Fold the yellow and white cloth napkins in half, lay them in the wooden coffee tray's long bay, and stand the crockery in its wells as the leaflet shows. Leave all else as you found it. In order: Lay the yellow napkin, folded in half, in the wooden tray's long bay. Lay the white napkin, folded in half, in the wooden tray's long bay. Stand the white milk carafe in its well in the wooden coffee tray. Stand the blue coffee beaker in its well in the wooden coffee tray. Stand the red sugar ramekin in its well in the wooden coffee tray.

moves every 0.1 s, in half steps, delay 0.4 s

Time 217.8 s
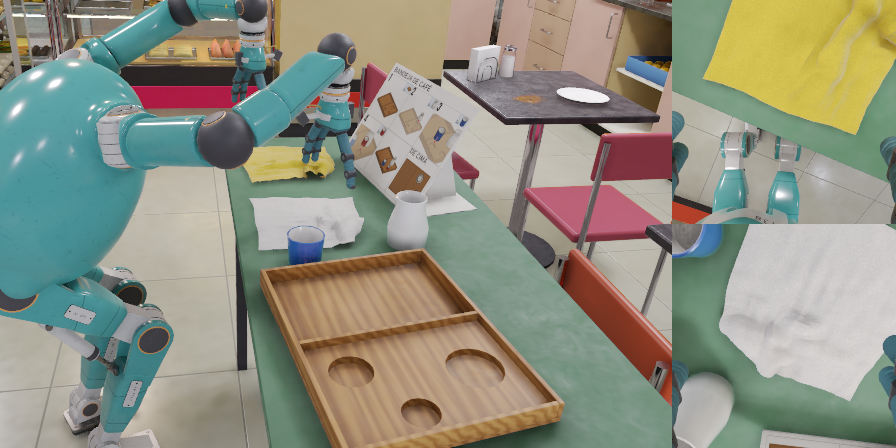C528 R504628559500600500444501583126t500425646i512574647m488574647e460595505 L455625644500600499556500417126t500575645i512426647m488426647e406579699

hold
R500494500 L500494500
R500480500e504494502 L498480500e506502501
R498462500e504482502 L498464498e510496501
R500450500500500498500e504470502 L500452498e508484497
R500448498e502464504 L500450500e505476493
R500452500e500462502 L500454500e501474494
R500462500e498462502 L500462500e502474496
R500464500e498462500 L500464500e502476496
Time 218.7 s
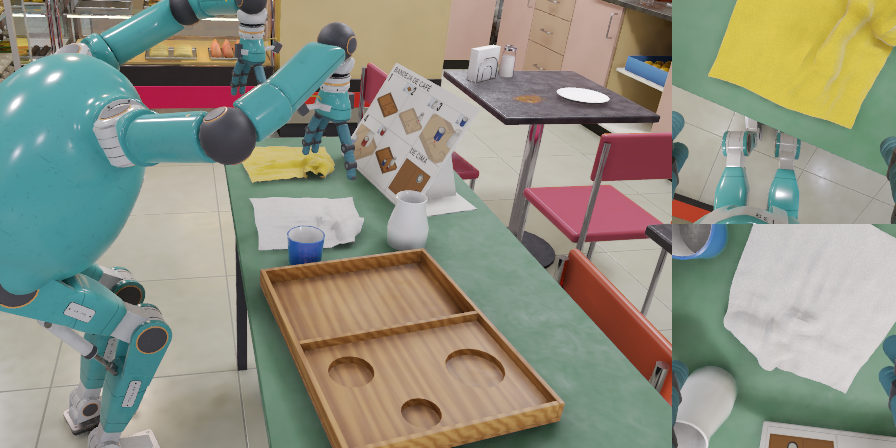C528 R504622559501600500444500583126t500425646i512574647m488574647e460594505 L455618644500600499556500417126t500575645i512426647m488426647e407578699

R500466500e498462500 L500468500e502478496
R502476500e496464498 L502478502e502484500
Re498478496 L502494502e504496502
hold
hold
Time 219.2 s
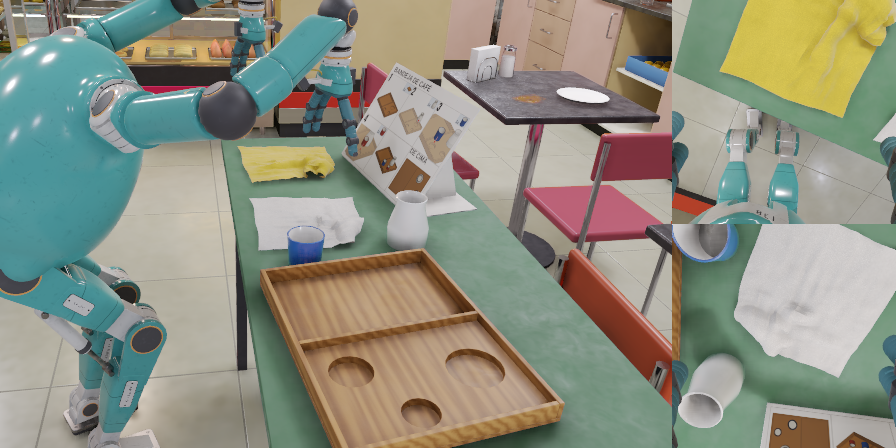C528 R504610558501600500444501583126t500425646i512574647m488574647e460583506 L455606644500600499556500417126t500575645i512426647m488426647e407571698

R500500500
hold
hold
hold
hold
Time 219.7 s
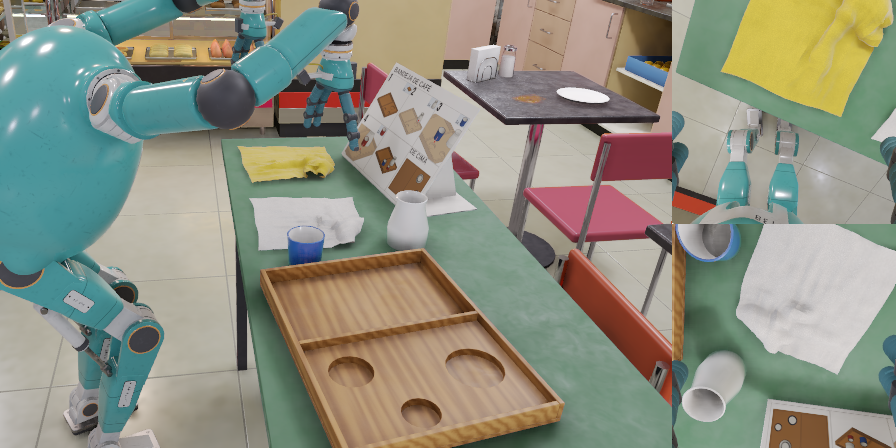C528 R504609559501600500444501583126t500425646i512574647m488574647e460578506 L455605644500600499556500417126t500575645i512426647m488426647e408570698

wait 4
B503496498
B509489494
B514481489
B518475486
B522471484
B524468482
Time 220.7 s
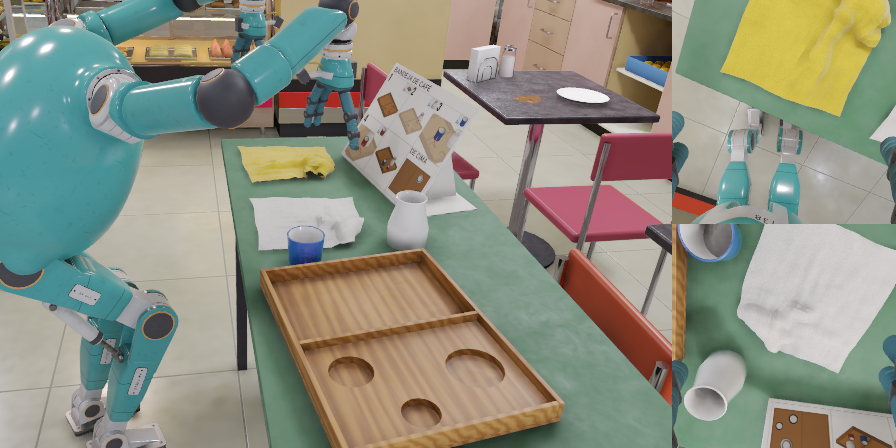C528 R505608558501600500444501583126t500425646i512574647m488574647e460578505 L456605644500600499556499417126t500575645i512426647m488426647e409569697

B525467481
B524468482
B522470483
B519474485
B515480488
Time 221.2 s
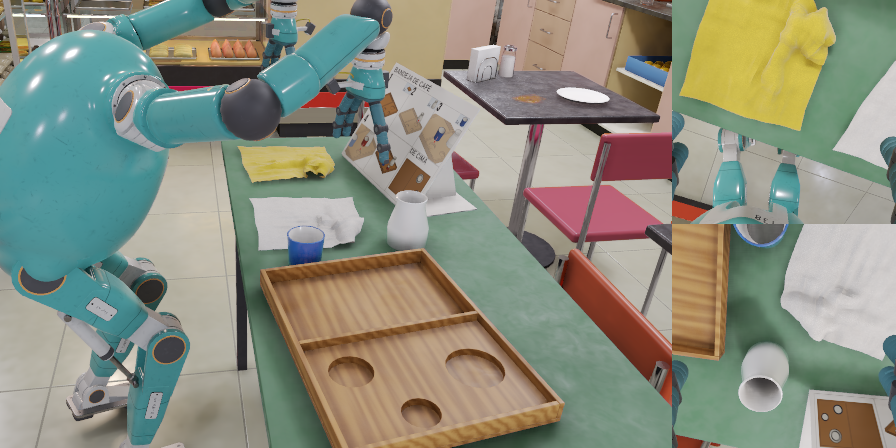C528 R520609542501600500449501586126t500425646i512574647m488574647e471578494 L476605631500600499551500414126t500575645i512426647m488426647e430569688

B510487492
B505494497
hold
hold
hold
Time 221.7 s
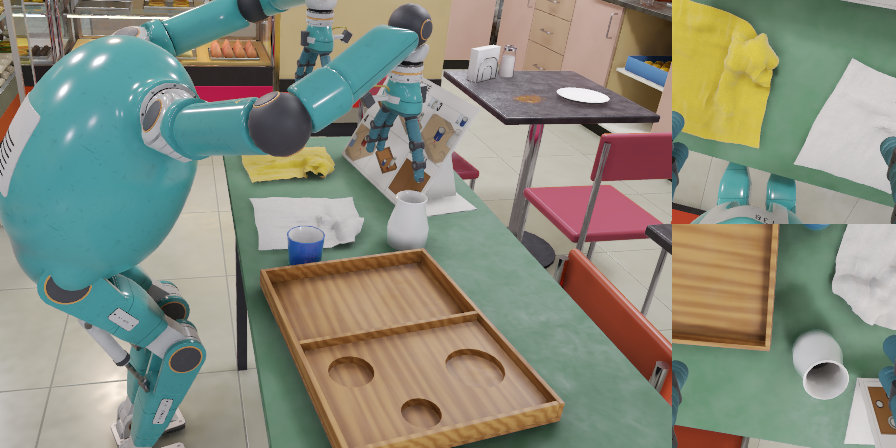C528 R534609527500600500454500589126t500425646i512574647m488574647e483578480 L495605618500600500546500411126t500575645i512426647m488426647e453569677

hold
R500502514506500497500t500501500i500499500m500499500 L503512510500502500500t500498500i500502500m500502500e493496511
R496504535514500496500t500510500i500490500m500490500 L505526524500504500500t500490500i500510500m500510500e486490522
R490506557521500494500t500512500i500488500m500488500 L508542537500508500500t500488500i500512500m500512500e481494532
R488510574527500491500t500511499i500489499m500489499 L512558549500512500500t500489500i500511500m500511500e484512540
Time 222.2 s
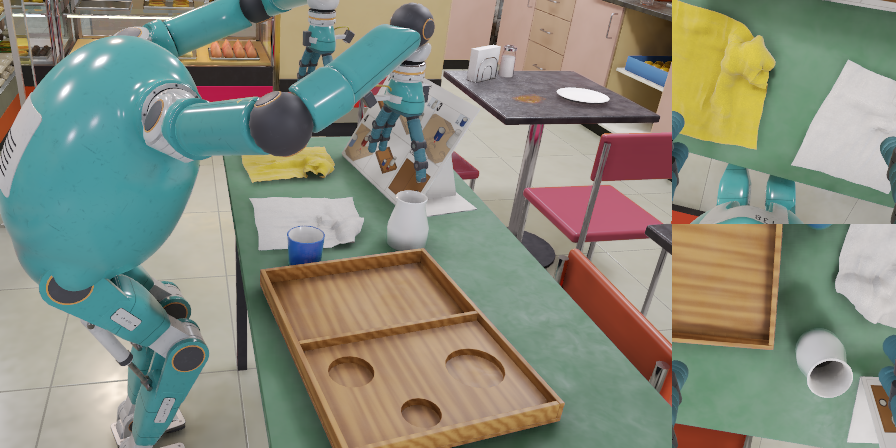C528 R534609526501600500454501589126t500425646i512574647m488574647e484578479 L496605618500600499545500411126t500575645i512426647m488426647e456569676

R487512584531500489500t500508499i500490499m500490499 L512570557500512500500t500492500i500511500m500511500e487530546
R486510590533500488500t500506500i500489500m500489500 L513572561500514500500t500494500i500511500m500511500e485542550
R486512590535500488500t500506500i500488500m500488500 L513574563500514500500t500495500i500511500m500511500
R486512590535500488500t500506500i500488500m500488500 L515572563500514500500t500494500i500511500m500511500
R486512590535500490500t500507500i500488500m500488500 L513568559502512500500t500493500i500511500m500511500
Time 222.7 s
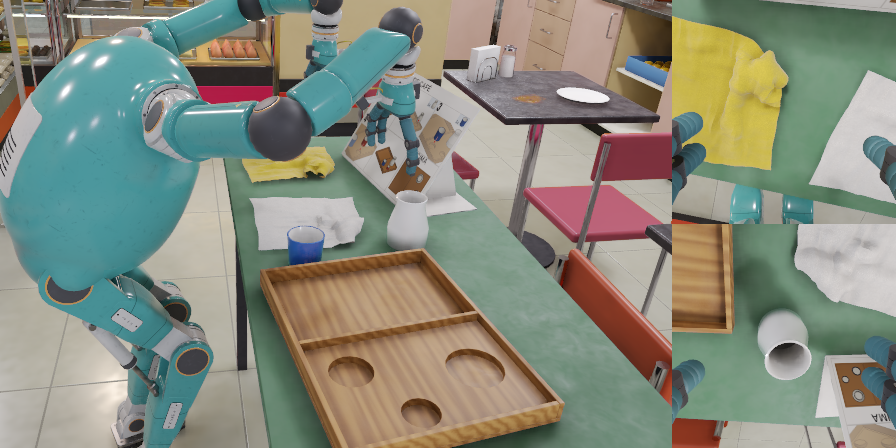C528 R533610541507598517454488588105t500438646i512560647m488560647e484580478 L498616627500600500539500408106t500562646i512439647m488439647e452569683

R488514592537500488500t500508500i500488500m500488500 L512564553502510500500t500492500i500511500m500511500
R488514592537500488500t500509500i500489500m500489500 L509548541500510498500t500492500i500512500m500512500
R488514590535498488500t500509500i500495500m500495500 L505532528t500491500i500505500m500505500
R487514586533498488500t500509500i500496500m500496500 L504516514500502500500t500491500i500505500m500505500
R489514580531500489500t500509500 L500506504t500491500
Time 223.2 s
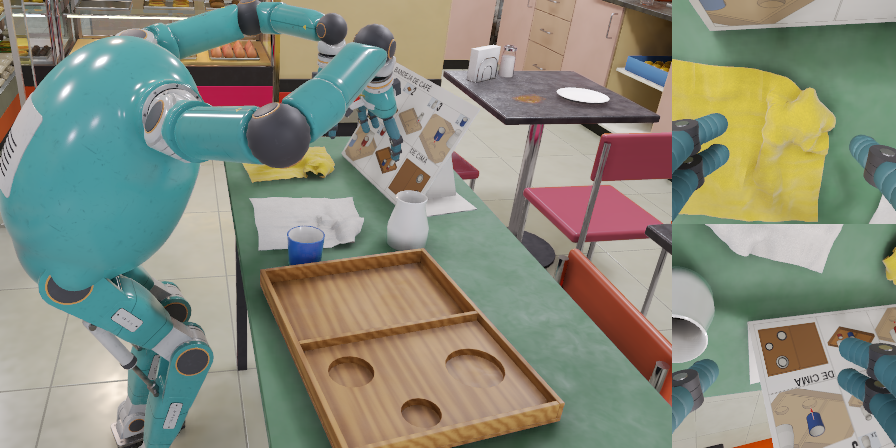C528 R529613567518586547452466581078t500448646i512543647m488543647e483582477 L502636643499600500527500404079t500553646i512456647m488456647e449581694

R493510563525500491500t500502500i500496500m500496500 Lt500499500i500501500m500501500
R495508543517500494500t500511498i500489498m500489498 Lt500493499i500508499m500508499
R498504520t500502500i500499500m500499500 Lt500497500i500501500m500501500
R501502506t500512498i500495499m500495499 Lt500493499i500504499m500504499
Rt500499501i500505501m500505501 Lt500498500i500497500m500497500
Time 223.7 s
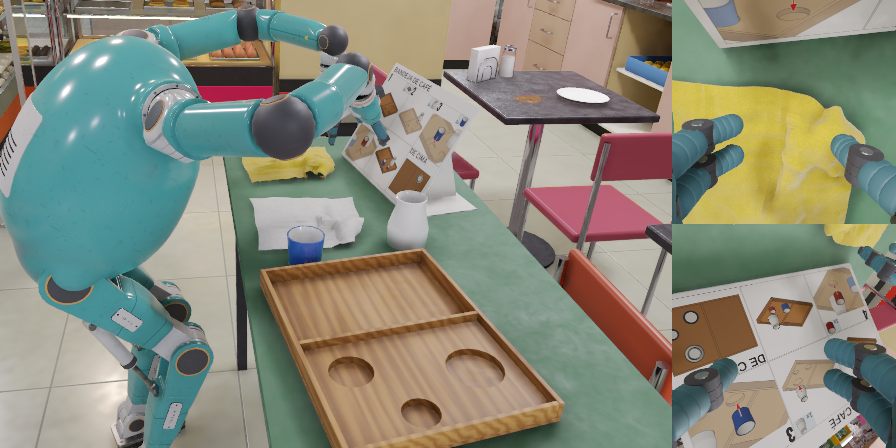C528 R526616591526566571447449567056t500461646i512534647m488534647e485579479 L503642648500600500523500403057t500540646i512465647m488465647e447586698

hold
hold
Li500499500m500499500
R498498500502500500500
R496498502502498502500i500501500m500501500
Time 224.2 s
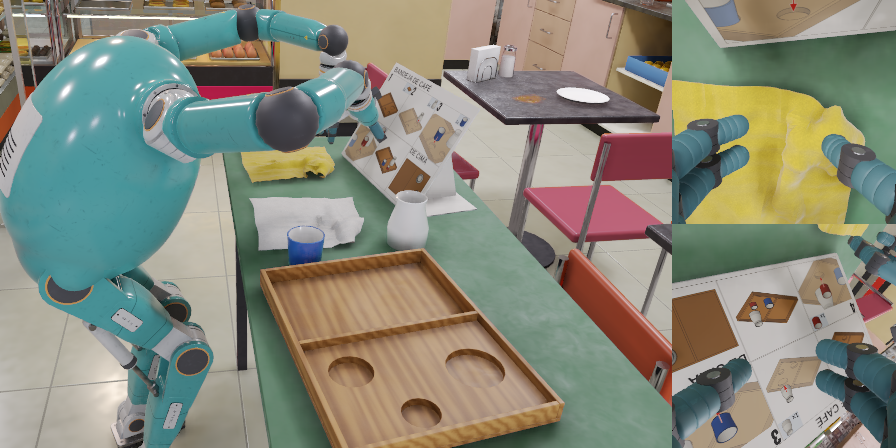C528 R526617595527562574446446564045t500468645i512530646m488530646e486577481 L503642648500600500524500403049t500534645i512468646m488468646e447586698

R494494505504496502500
R491492507506496503500
R487488510511494505500
R485484512513494505500
R485480514515492504500
R484474516517492504500
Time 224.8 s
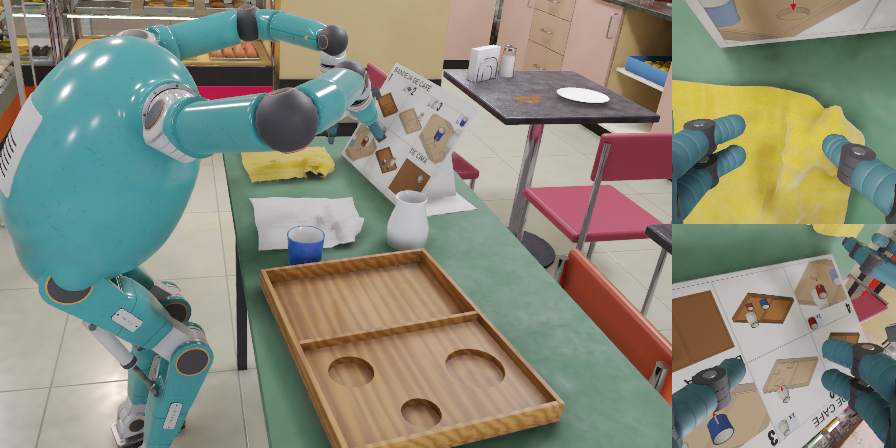C528 R525616596525560575445445563051t500465646i512533647m488533647e486577481 L503642648500600500524500403051t500535646i512466647m488466647e447586698

R484470516521492506500
R484464518525492507500
R486458518527494507500
R490454517527496505500e503516494
R494450515529498505500
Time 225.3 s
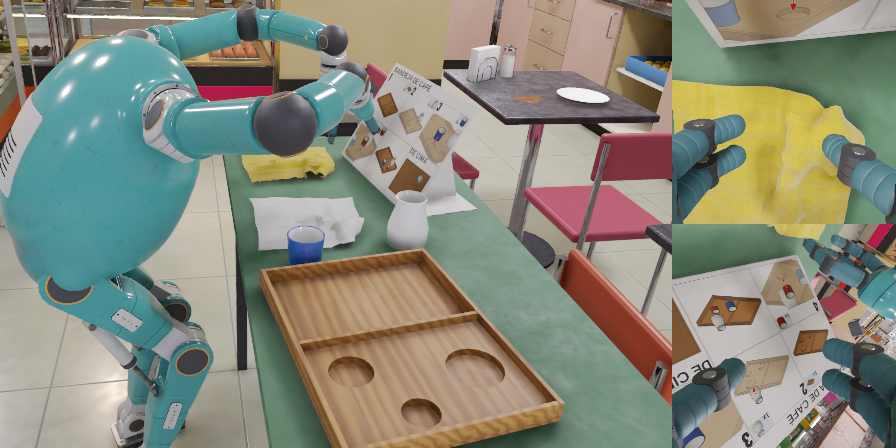C528 R521611599518552584444435552051t500465646i512534647m488534647e485579480 L503642648500600500524500403051t500535646i512466647m488466647e447586698

R498442516535500506500
R507446511535502508500
R515446506533506508500
R523446504531512509500
R528452503529514509500
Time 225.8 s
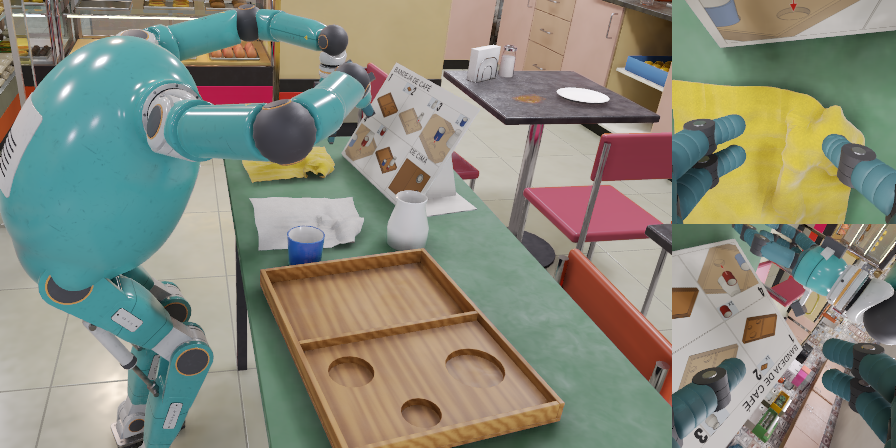C528 R518599604512530595446422531051t500465646i512534647m488534647e485582479 L503642648500600500524500403051t500535646i512466647m488466647e447586698

R534460500525516509500
R538470500521520512500e510512503
R542482497518522514500e513516507
R548496499512524517500e517520510
R544508501504522520500e517514512
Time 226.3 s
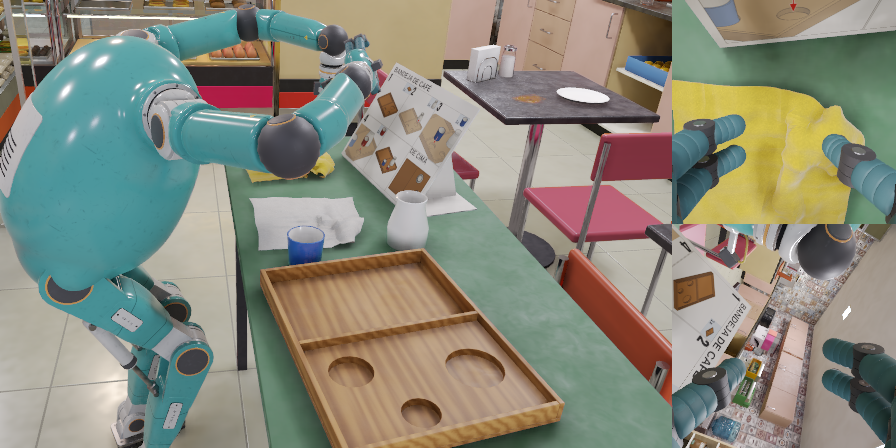C528 R523584606518501598454412510051t500465646i512534647m488534647e487587479 L503642648500600500524500403051t500535646i512466647m488466647e447586698

R537520504498520520500e517512512
R529534509492518521500e520510516
R521546512486514522500e522514520
R512554515480508522500e520508518
R498562516474504523500e520504520
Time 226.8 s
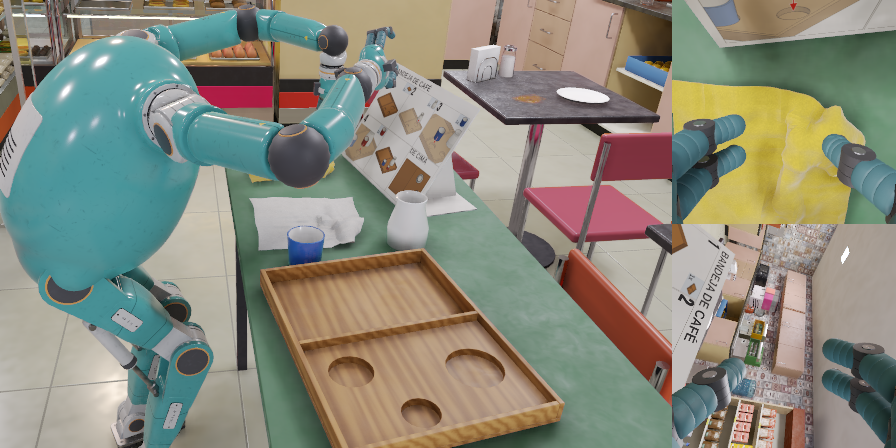C528 R535580606538493592468405505051t500465646i512534647m488534647e491591481 L503642648500600500524500403051t500535646i512466647m488466647e447586698

R486566518470500521500e520500520 Le500498500
R474566517468494522500e519498522
R464570516466488522500e519496522 Le500498500
R453564513466484518500e517494524
R443562510466480518500e517494522 Le500500500
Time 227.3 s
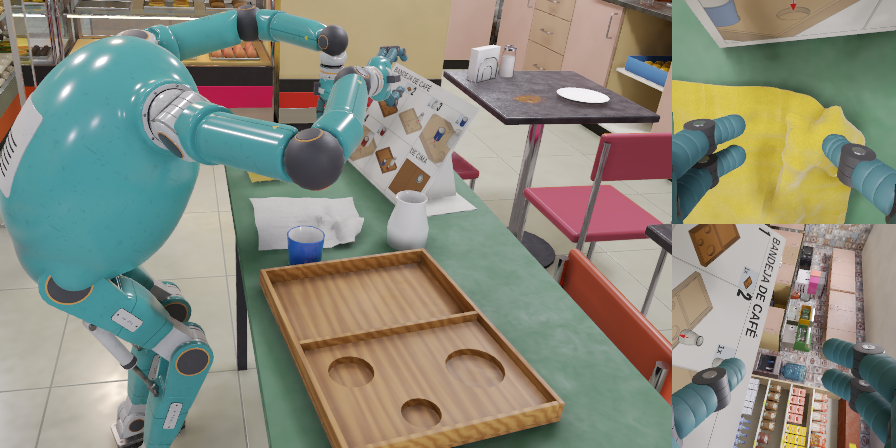C528 R539594610547515587489403523051t500465646i512534647m488534647e497594486 L503642648500600500524500403051t500535646i512466647m488466647e447586698

R438554507468478518500e517490522 Le500496500
R436550503470474515500e515490523 Le500498500
R434544499472472515500e512490521
R435534495473472513500e512488521
R437528491475474513500e512492521
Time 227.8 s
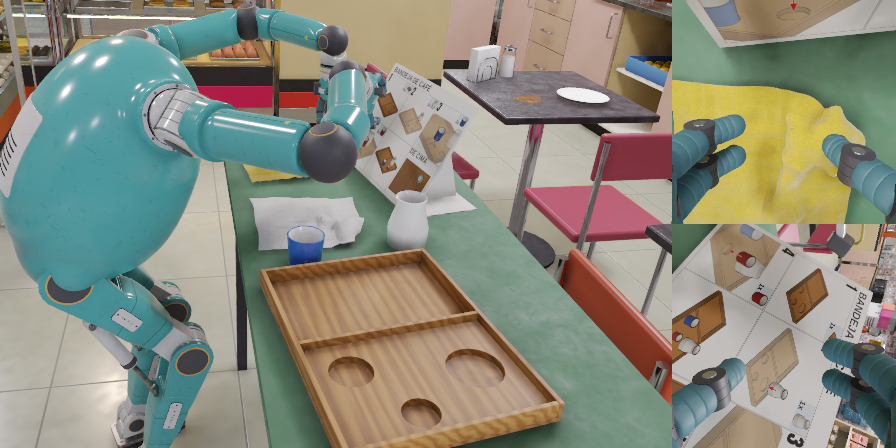C528 R528613613531549581501414552051t500465646i512534647m488534647e502593492 L503642648500600500524500403051t500535646i512466647m488466647e447585698

R440522489479474512500e510490517 Le500504502
R446520488481476510500e508488517
R452514487483478508500e508490517
R458508489487480508500e505490511
R467508490491484507500e503492510
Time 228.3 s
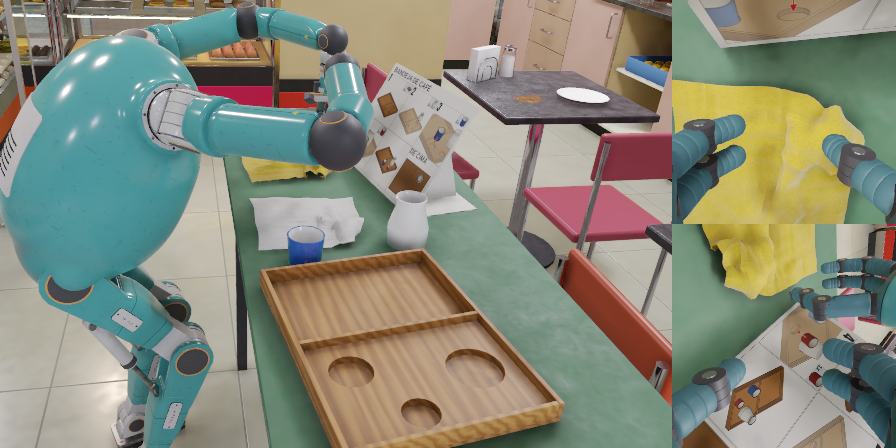C528 R509624612504572569496431572051t500465646i512534647m488534647e506590497 L503641648500600500524500403051t500535646i512466647m488466647e447584698

R475504491493488507500e503496506
R481502494494490505500e503496506
R490502497496494502500
hold
hold
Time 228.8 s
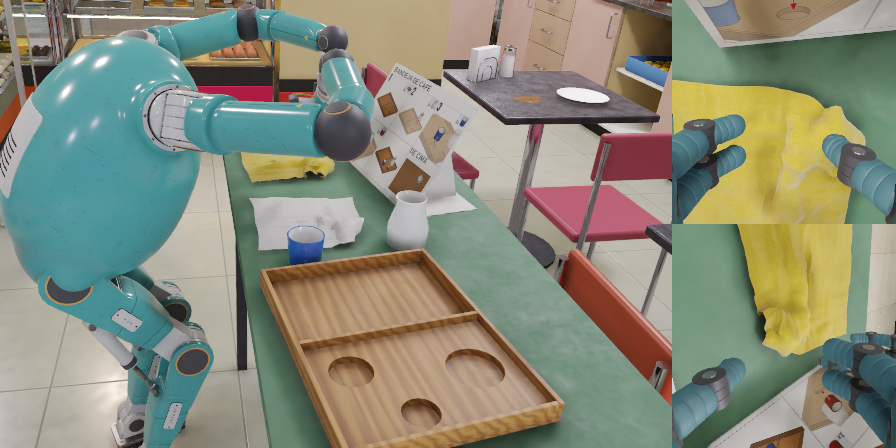C528 R496628609485581557486441579051t500465646i512534647m488534647e507587501 L503642648500600500524500403051t500535646i512466647m488466647e447586698

hold
R489504505496498498500
R477506511489498495500
R464510518483498490500
R451514526478496484500
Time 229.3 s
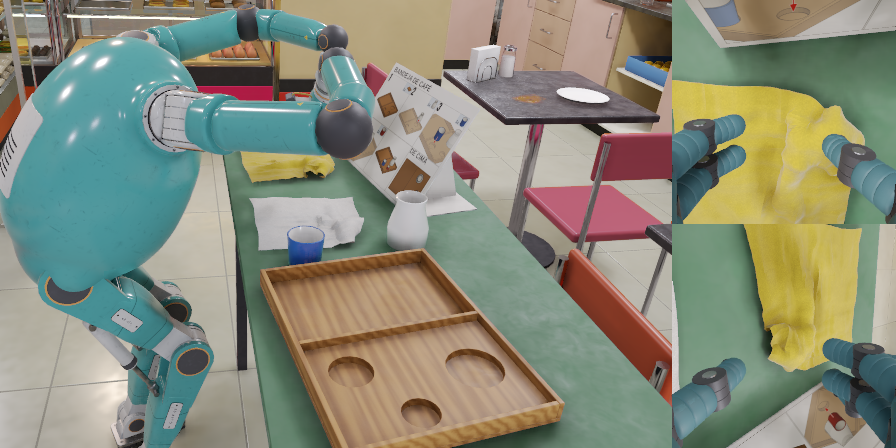C528 R493628608480582554483443580051t500465646i512534647m488534647e508587501 L503642648500600500524500403051t500535646i512466647m488466647e447586698

R439518533474494483500
R436518539472494483500
R433520548470496485500
R430522556470498487500
R433524566473500491500
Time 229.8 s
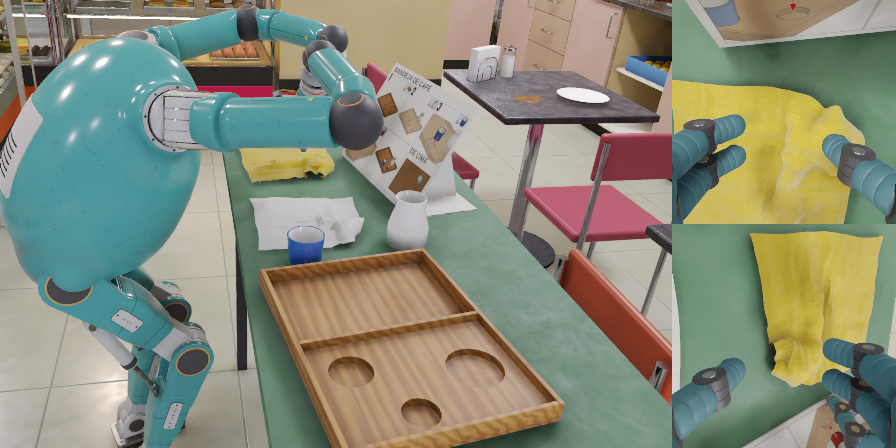C528 R486631611486589543477455586051t500465646i512534647m488534647e514586514 L503642648500600500524500403051t500535646i512466647m488466647e447586698

R436524574475502493500e463482659
R444522573477504494500
R451518568480504498500
R464516552486504500500
R478508535492502499500
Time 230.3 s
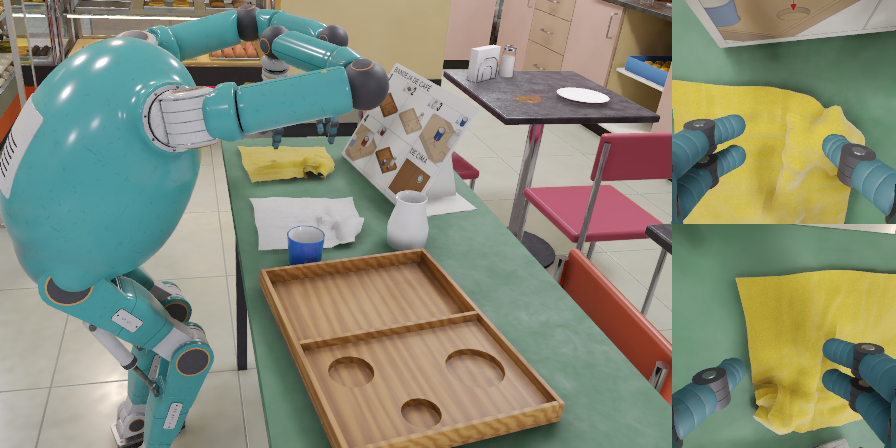C528 R468637625497598517470483594051t500465646i512534647m488534647e517582557 L503642648500600500524500403051t500535646i512466647m488466647e447586698

R490504515
R496502504
hold
hold
R498514504500502502500 L500514504500504500500
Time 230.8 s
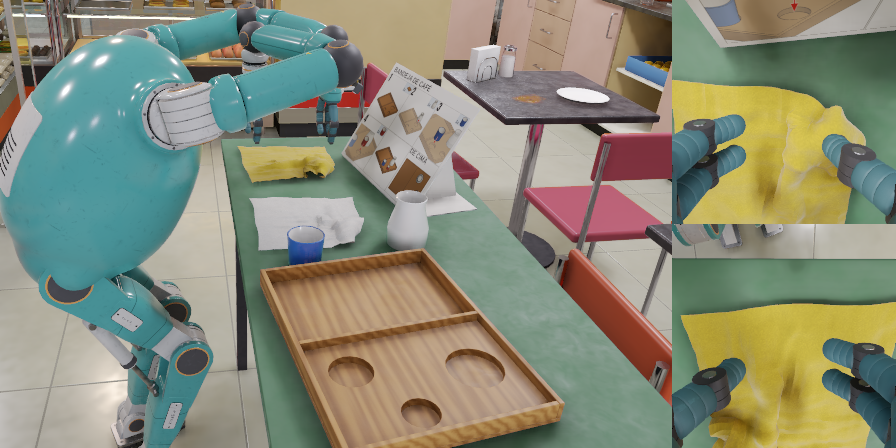C528 R457641640500600500473500596051t500465646i512534647m488534647e506581584 L503642648500600500524500403051t500535646i512466647m488466647e447585698

R495532509 L499532508502508500500
R492552515 L495552513502514500500
R490564517 L495564513500516500500
R491558513e494530517 L497560508500510500500
R496546504e497520508 L498548504500504500500
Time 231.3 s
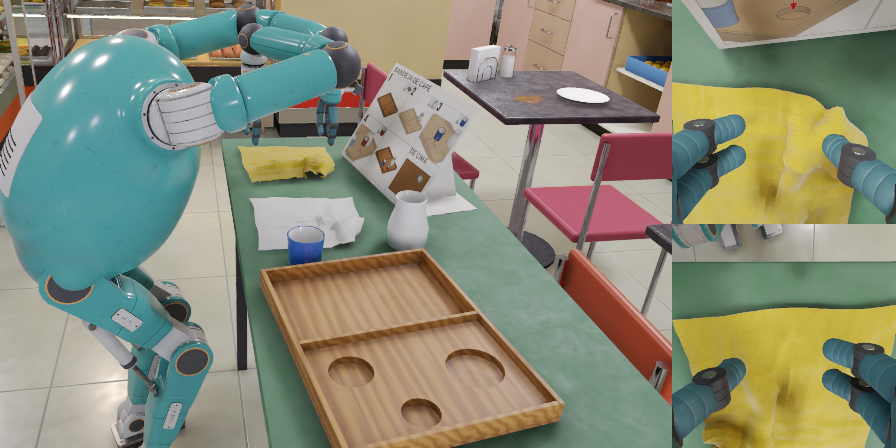C528 R456644642500600500474500597051t500465646i512534647m488534647e506582585 L503644649500600500522500402051t500535646i512466647m488466647e447586698

R500534500 L500534500
R500522500 L500520500
R500514500 L500514500
hold
hold
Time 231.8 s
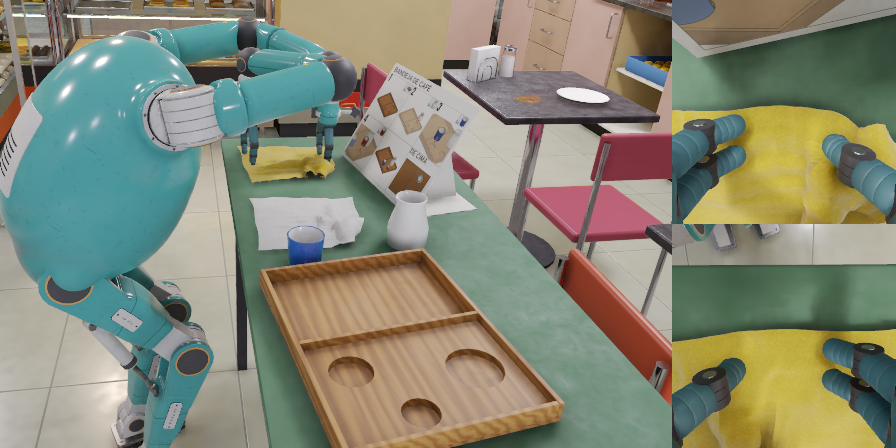C528 R454658644499600500474500597051t500465646i512534647m488534647e505590590 L502658651500600500513500401051t500535646i512466647m488466647e447594700

R502502500 L500502502t500501500
R502504500
R500504500
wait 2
Rt500505500i500495500m500495500 Lt500495500i500505500m500505500
R500502500
Lm500505500
Rt500506500i500495500m500495500 Lt500495500i500505500m500505500
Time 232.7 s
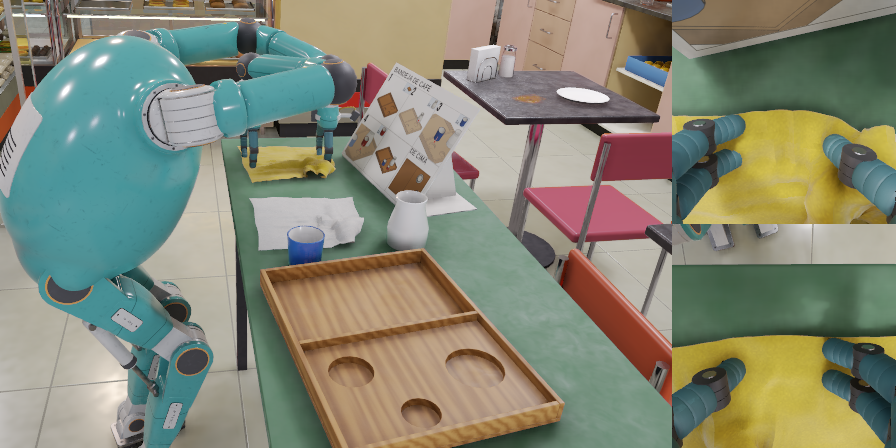C528 R454661644499600500474500597051t500465646i512533647m488534647e505592590 L502660651500600500513500401052t500535645i512466646m488466646e447595700

Rt500506500i500495500m500495500 Lt500495500i500505500m500505500
Rt500506500i500495500m500495500 Lt500495500i500505500m500505500
Rt500506499i500495500m500495500 Lt500495500i500505500m500505500
Rt500506499i500495500m500495500 Lt500494500i500505500m500505500
Rt500506500i500495500m500495500 Li500505500m500505500
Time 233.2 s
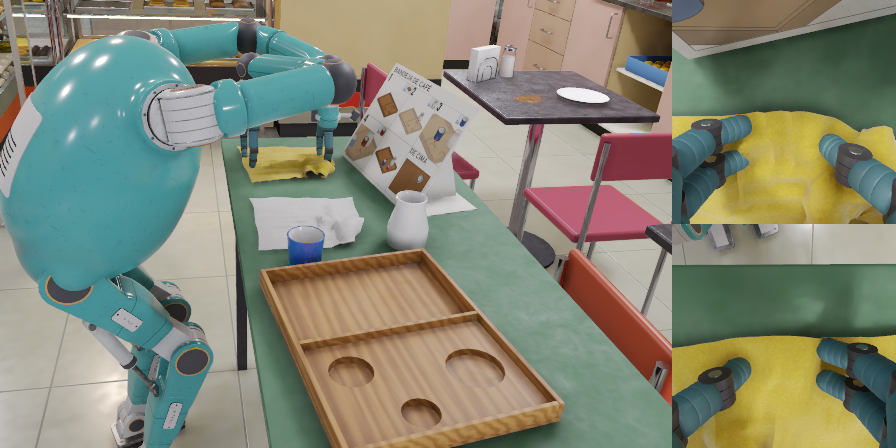C528 R454661644499600500474500597042t500470646i512529647m488529647e505592590 L502660651500600500513500401043t500532646i512472646m488472646e447595700

Rt500505500i500495500m500495500 Lt500499499i500505500m500505500
Rt500505500i500494500m500494500 Li500505500m500505500
Rt500506500i500494500m500494500 Li500505500m500505500
Rt500505500i500494500m500494500 Li500505500m500505500
Rt500506500i500493500m500493500 Lt500500501i500505500m500505500
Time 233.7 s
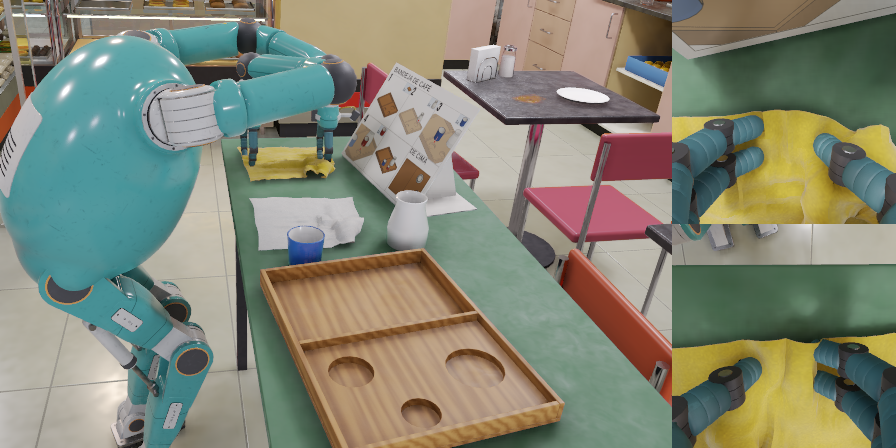C528 R454661645499600500474499597030t500477646i512524647m488523647e505592590 L502660651500600500513500401032t500528646i512479646m488480646e447595700

Rt500506499i500493499m500498499 Li500505500m500505500
Rt500506500i500493499 Li500506500m500505500
Rt500505500i500493499 Li500506500m500505500
Rt500505500 L500504500500500500500t500501500i500506500m500505500
Rt500505500i500495500 Li500506500m500505500
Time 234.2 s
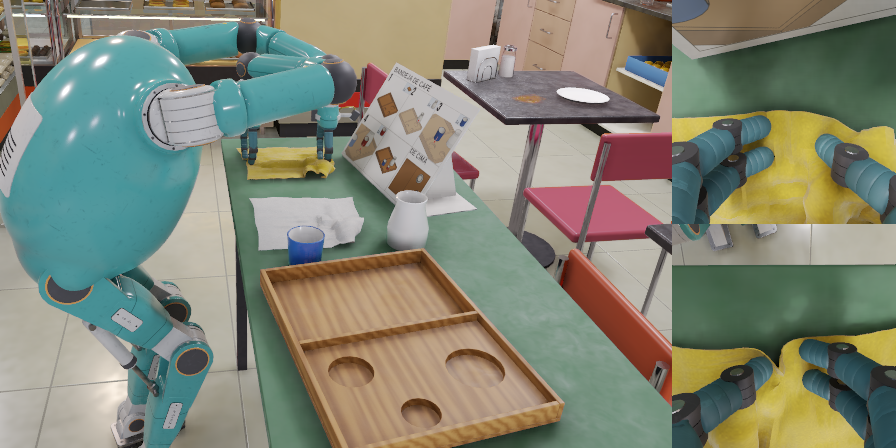C528 R454660645499600501474499597017t500485646i512517647m488520648e505592590 L502660651500600500513500401027t500530646i512484647m488487647e447595700

Rt500501500i500495500 Li500507500m500505500
Ri500495500 Li500502499m500505500
Ri500494500 Lm500505500
Ri500494499 Lt500496499i500505498m500502499
Ri500494499 Lt500493499i500508498m500503498
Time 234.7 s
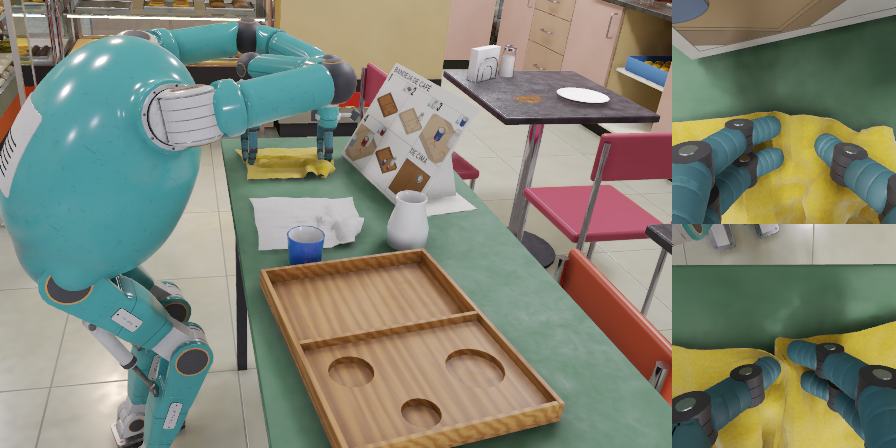C528 R454660644499600500474500597008t500489646i512510647m488518646e505592590 L502660651500600500513500401021t500530646i512490648m488494647e446595700

Rt500504499i500498499m500499500 Lt500492498i500507498
Rt500507497i500496498m500496499 Lt500492498i500506498m500504498
Rt500511495i500493497m500493498 Lt500489497i500508497m500507497
Rt500514493i500490495m500491497 Lt500490497i500507497m500507497
Lt500492498i500506498m500506498
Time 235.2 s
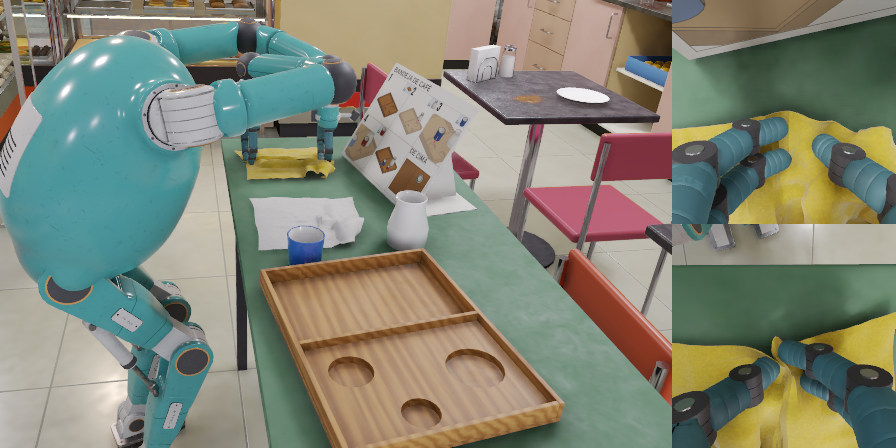C528 R454660644499600500474500597006t500489646i512504647m488518646e505592590 L502660651500600500513500401012t500526645i512496646m488499646e447595700

Lt500495499i500505499m500505499
Li500504499
Rt500511495 Lt500503503i500495503m500495503
Lt500502503m500494503
Lt500500502
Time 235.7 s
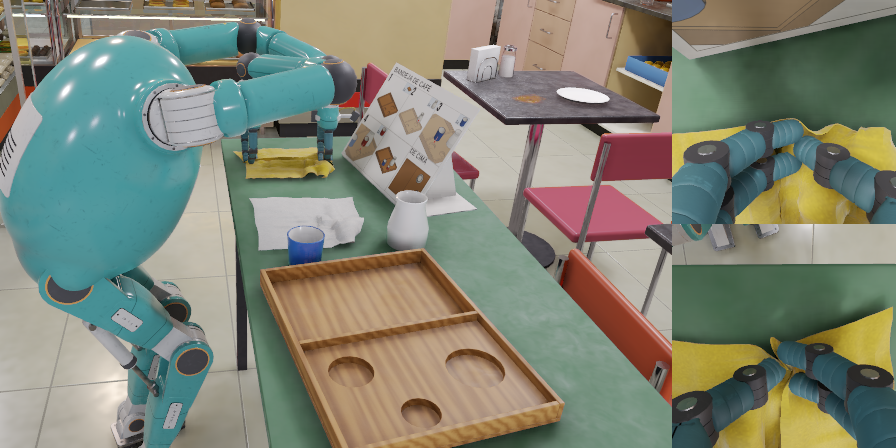C528 R454661644499600500474500597000t500492644i512504646m488509644e505592590 L502660651500600500513500401000t500514642i512505643m488505643e447595700

R500500500 Lt500498501
Rt500511495 Lt500497501i500499501
Lt500496501
Lt500497500i500489500m500488500
L500494502t500507499i500481500m500480500
L500486502t500518499i500476500m500476500
L500482500500498500500t500522500i500475501m500475501
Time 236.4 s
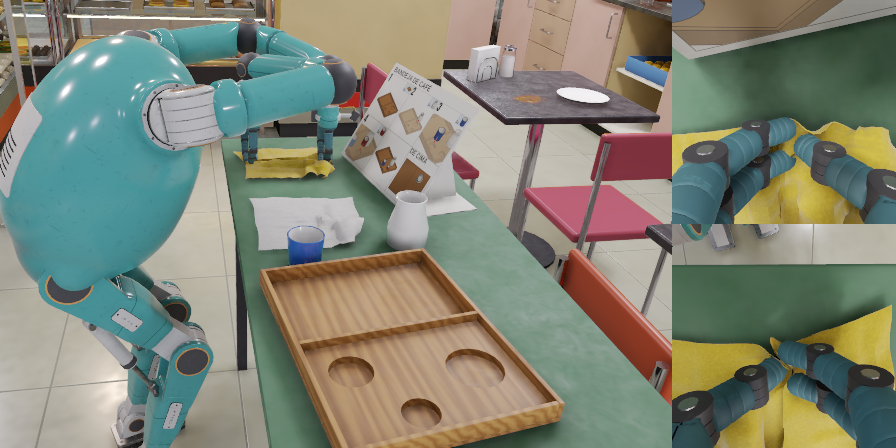C528 R454661644499600500474500597000t500493644i512504646m488509644e505592590 L502660651500600500513500401000t500515645i512500646m488501646e447595700

L498486498500494500500t500515500i500482500m500482500
L498490498500494500500i500489500m500489500
L500492498500494500500
L500494498500494500500
L498494498500494500500
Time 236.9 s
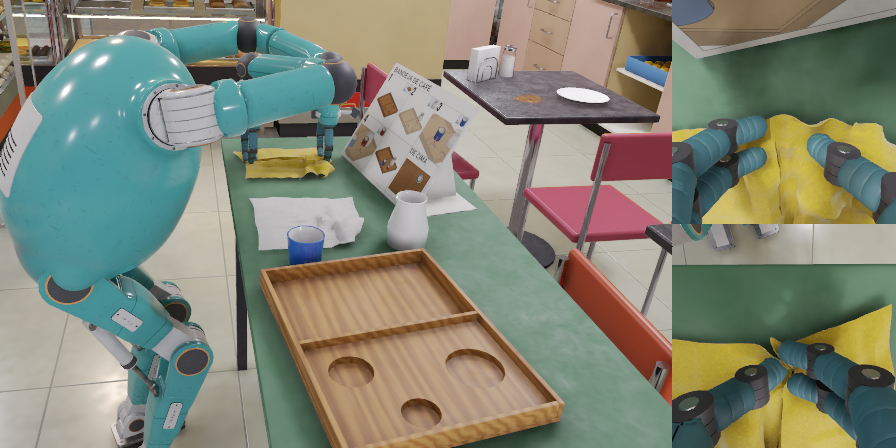C528 R454661644499600500474500597000t500493644i512505646m488509644e505592590 L502658651500600500513500401034t500528645i512477647m488477647e446594700

L498494498500496500500
L500494498500494500500
L500494498500494500500
L498494498500494500500
L498494498500494500500
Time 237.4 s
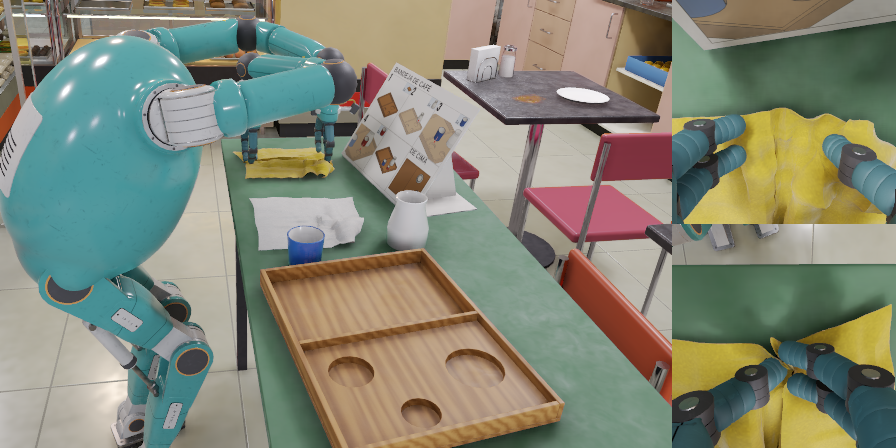C528 R454661644499600500474500597000t500493644i512505646m488509644e505592590 L502655651500600500519500402051t500535645i512466647m488467647e446593700

L500494498500494500500
L500494498500496500500
L500494498500496500500
hold
hold
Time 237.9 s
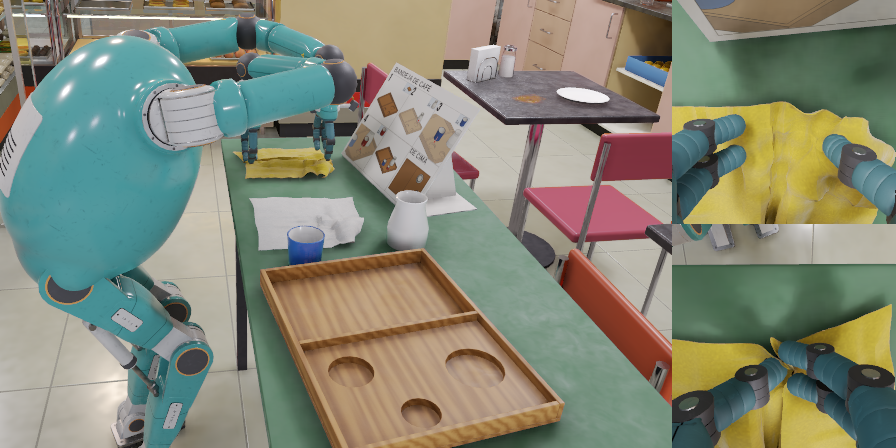C528 R454661644499600500474500597000t500493644i512505646m488509644e505592590 L501654650500600500525500403051t500535645i512466647m488466647e446592700

hold
L500512498498500500500
L500524498
L500530498498500498500
L500528498
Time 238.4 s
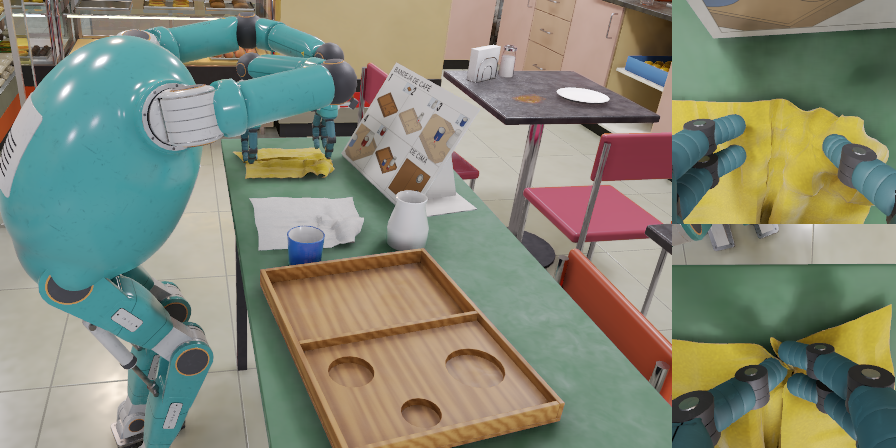C528 R454661644499600500474500597000t500493644i512505646m488509644e505592590 L501652650500600500527500404051t500535645i512466647m488466647e446591700

L500524500
L500518500
L500510500
Rm500498500
hold
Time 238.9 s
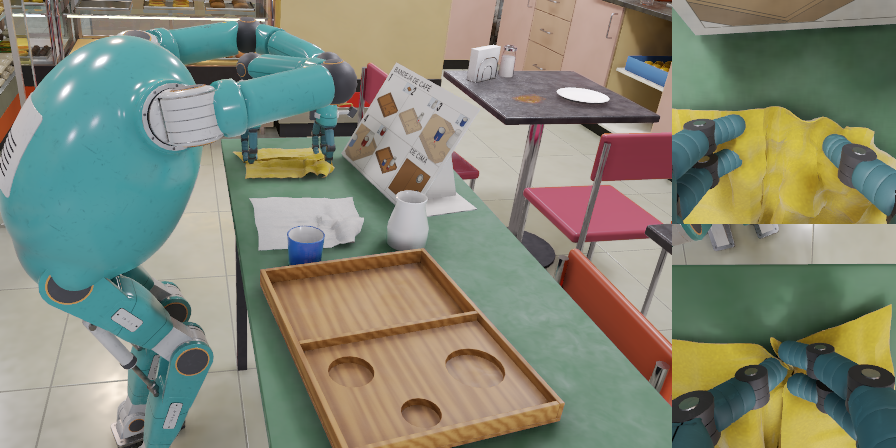C528 R454661644499600500474500597000t500493644i512505646m488509644e505592590 L501659649501600499527499404051t500535645i512466647m488466647e446595701

Rt500511495
Lt500496500i500504500m500504500
Ri500489495 Lt500495500i500505500m500505500
Rm500498499 L500502500500500502500t500495500
Lt500495500i500505500m500505500
Lt500495500i500505500m500505500
Lt500495500i500505500m500505500
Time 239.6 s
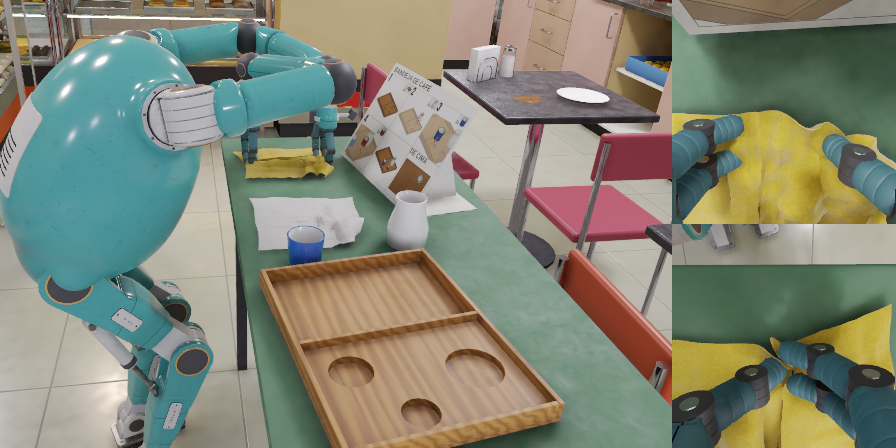C528 R454661644499600500474500597000t500493645i512505646m488509644e505592590 L501660649501600499528499404051t500534645i512466646m488467646e447596700

Lt500495500i500505500m500505500
Lt500495500i500505500m500505500
Lt500495500i500505500m500505500
Lt500495500i500505500m500505500
Lt500494500i500505500m500505500
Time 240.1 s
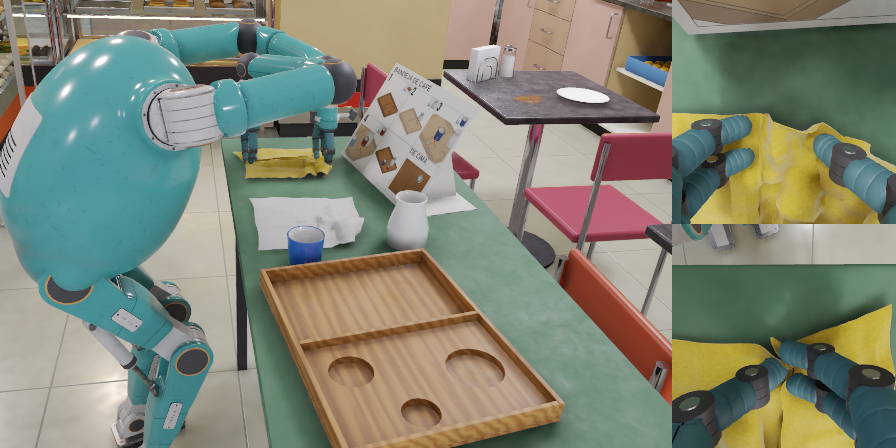C528 R454661644499600500474500597000t500494645i512505646m488508644e505592590 L501660649500600499528499404038t500528646i512471647m488473646e447596700

Lt500494500i500506500m500505500
Lt500494499m500505500
Lt500494499i500506499m500505500
Lt500494499i500506499m500505500
Lt500495500i500506500m500505500
